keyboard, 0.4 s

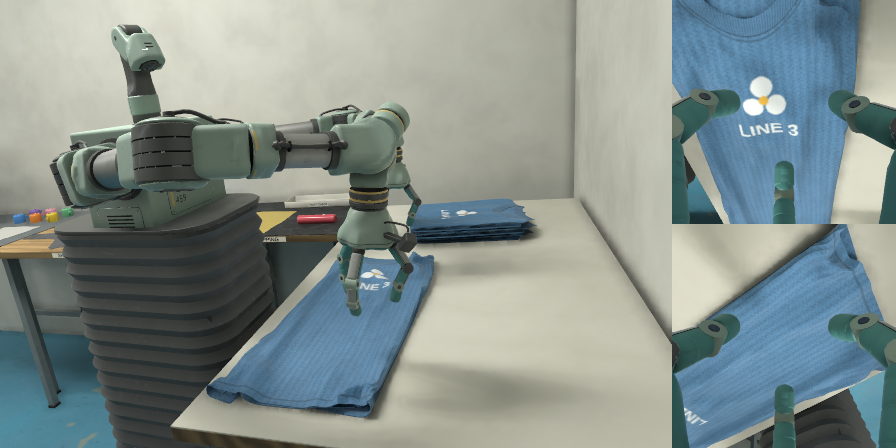R 12 326 723, -12 99 1, -99 -11 -10, 75, tips 0 -46 147, 39 23 147, -39 23 147. L 96 324 1126, -7 100 1, 99 7 10, 75, tips 0 46 146, 39 -23 147, -40 -23 147. Base. Camera 471, -3 27 96, 99 12 0

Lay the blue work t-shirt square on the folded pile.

R> d11 w38 q12 l1 x1 L> a41 s31 i1 q12 l1
